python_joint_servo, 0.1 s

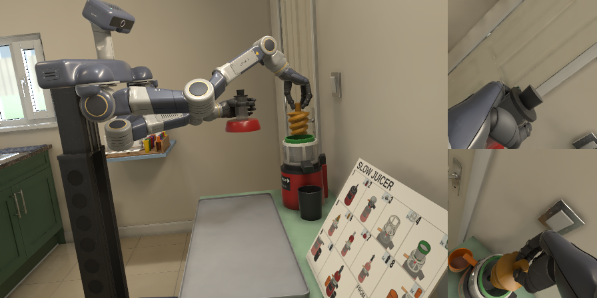R joints -9 91 -44 35 39 -80 17, 696 35 373, 0 0 -100, 96 29 0, 14, tips 15 32 124, 21 61 125, 4 61 125, -13 56 122, -28 58 109. L joints -90 66 98 119 -16 -5 39, 536 177 387, 99 -17 0, -17 -98 -4, 5, tips 14 -28 121, 22 -52 124, 4 -45 121, -12 -50 122, -28 -53 107. Torso joints 594. Base. Camera 561 -1261 502, -11 97 -20, 99 9 -10
right.servo_j([-0.156, 1.582, -0.762, 0.610, 0.677, -1.389, 0.288])
right.gripper.move(0.014)
right.move_thumb(0.015, 0.032, 0.124)
right.move_index(0.021, 0.061, 0.125)
right.move_middle(0.004, 0.061, 0.125)
right.move_ring(-0.013, 0.056, 0.122)
right.move_little(-0.028, 0.058, 0.109)
left.servo_j([-1.564, 1.154, 1.719, 2.084, -0.279, -0.081, 0.687])
left.gripper.move(0.005)
left.move_thumb(0.014, -0.028, 0.121)
left.move_index(0.022, -0.052, 0.124)
left.move_middle(0.004, -0.045, 0.121)
left.move_ring(-0.012, -0.050, 0.122)
left.move_little(-0.028, -0.053, 0.107)
torso.move(0.594)
base.move(0.000, 0.000, 0.000)

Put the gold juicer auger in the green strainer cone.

right.servo_j([-0.128, 1.509, -0.781, 0.654, 0.695, -1.342, 0.261])
right.gripper.move(0.000)
right.move_thumb(0.017, 0.049, 0.118)
right.move_index(0.020, 0.049, 0.121)
right.move_middle(0.004, 0.054, 0.122)
left.servo_j([-1.566, 1.149, 1.725, 2.082, -0.276, -0.078, 0.689])
left.gripper.move(0.000)
left.move_thumb(0.015, -0.050, 0.116)
left.move_index(0.020, -0.039, 0.119)
left.move_little(-0.027, -0.051, 0.107)
torso.move(0.597)
